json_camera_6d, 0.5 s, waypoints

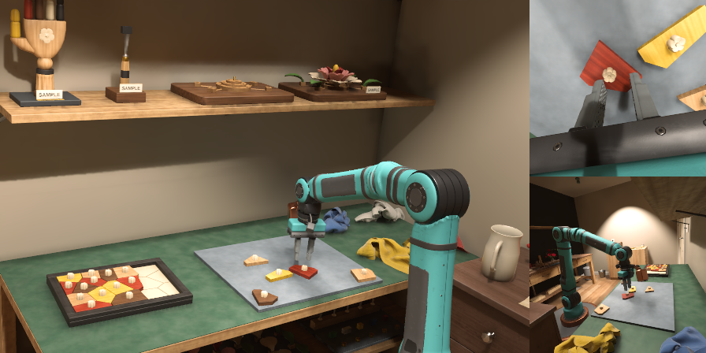R 121 253 1957, -11 95 30, -96 -3 -27, 30. Camera 896, 10 -95 -30
{"arm": {"position": [0.121, 0.253, 1.957], "rotation": [0.249, 0.315, -0.916, -0.962, -0.025, -0.271], "gripper": 0.030}}

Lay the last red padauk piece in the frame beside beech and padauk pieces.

{"arm": {"position": [0.132, 0.267, 1.966], "rotation": [0.257, 0.316, -0.913, -0.961, -0.018, -0.276], "gripper": 0.030}}
